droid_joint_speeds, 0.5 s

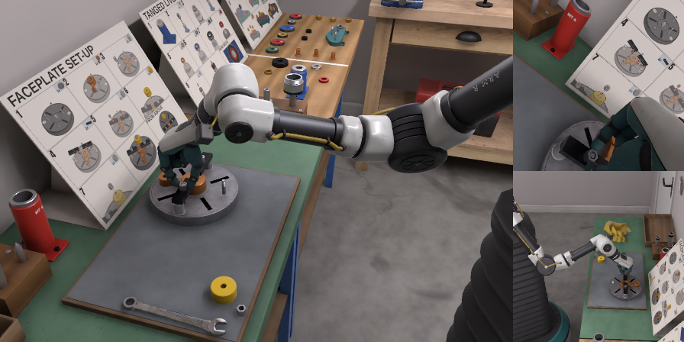R joints 18 31 89 15 -73 25, 521 -464 91, 0 -1 -100, 90 -43 0, 5, tips 12 33 124, 16 61 126, 7 44 64, -10 40 57, -22 41 52. Torso joints 428. Base. Camera 520 268 633, -15 -80 -58, -98 19 0

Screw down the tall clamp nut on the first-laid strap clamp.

[-0.01, 0.02, -0.02, 0.07, 0.03, -0.10, 0.90, 0.004, -0.001, 0.000, -0.001, 0.001, 0.000, -0.002, -0.003, 0.016, 0.000, 0.000, 0.009, 0.002, -0.005, 0.007, 0.000, 0.000, 0.000, 0.000]
